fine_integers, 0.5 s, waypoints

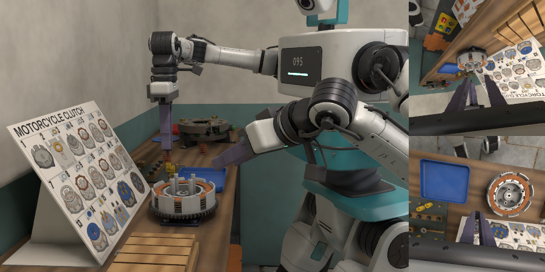R 482 -84 974, 0 -1 -100, 39 92 -1, 10. L 415 215 997, 33 -80 -50, 92 38 0, 40. Base. Camera 657 900 1196, -27 -94 -20, -96 28 -2
48199,-8362,97381,6176,30734,-185,1042,41511,21549,99743,12093,18066,-6990,4026,0,0,0

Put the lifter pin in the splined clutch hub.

46842,2838,95396,6166,30724,-77,0,41517,21559,99744,12090,18060,-6998,4026,-17,3,-2
